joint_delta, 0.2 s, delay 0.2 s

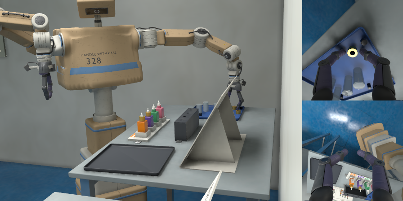R joints 140 54 -123 139 -75 25 14, 269 -324 1072, 0 0 -100, -92 40 0, 23, tips 0 -20 146, 0 20 146. L joints 95 78 -128 59 -61 17 -95, 255 680 870, -1 0 -100, 99 17 -1, 35, tips 0 26 146, 0 -26 147. Torso joints 556. Base. Camera 1822 -567 1357, -88 41 -21, 43 90 -5

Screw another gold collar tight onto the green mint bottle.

R500500500500500500500499i500500500 L501500500495498502496491t500496500i500505500 B500500500
